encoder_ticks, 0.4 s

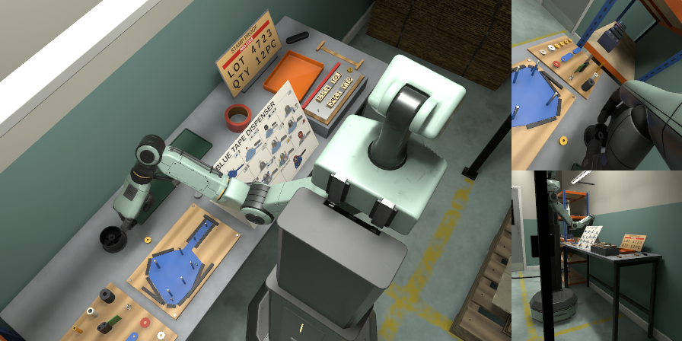R joints -105 37 81 34 -99 -65, -189 582 1010, 2 10 -99, -100 2 -1, 18, tips 22 30 129, 23 83 131, 8 52 89, -13 49 79. Torso joints 707. Base. Camera -448 -60 2296, 40 30 -87, 56 -83 -2
859,2466,2967,2429,921,1307,18,22,30,129,23,83,131,8,52,89,-13,49,79,707,0,0,2048

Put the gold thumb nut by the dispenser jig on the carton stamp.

842,2456,2763,2443,1087,1147,18,22,30,129,22,83,131,8,52,89,-13,49,79,707,0,0,2048
